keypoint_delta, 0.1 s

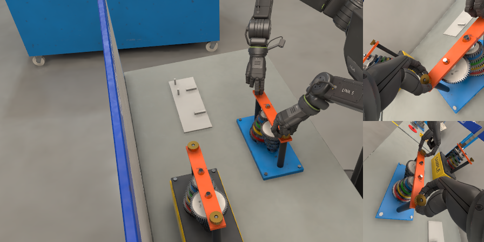R 200 875 1040, 0 100 2, -19 2 -98, 22, tips 12 22 104, 21 57 105, 6 56 105, -8 34 52, -17 33 47. L 249 873 823, 2 100 0, 100 -2 3, 22, tips 13 -22 104, 20 -56 105, 5 -58 105, -8 -33 51, -18 -34 46. Base. Camera 1047, -6 70 72, 100 8 0

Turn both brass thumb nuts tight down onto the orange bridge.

R501499502510500474490498515t503519494i498489497m499490496r500500498l500500499 L500500499479500484516499515t501480493i499509498m500511496r500500498l500500499 B500500500
